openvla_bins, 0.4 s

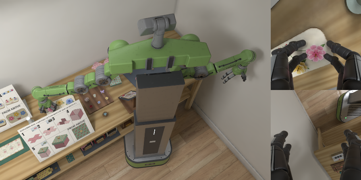R 712 -80 1656, 0 54 84, -99 10 -6, 126, tips 18 -74 147, 18 74 147, -18 74 147, -18 -74 147. L -655 153 1750, 0 54 84, -100 -3 2, 47, tips 18 32 147, 18 -31 146, -18 -30 146, -18 29 146. Base. Camera 1602, 0 -54 -84

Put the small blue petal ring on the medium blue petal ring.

128 128 128 128 128 128 255 128 128 128 128 128 128 128 128 128 128 128 128 135 109 114 128 128 128 97 128 128 128 128 128 128 128 128 128 128 128 128 128 128 128
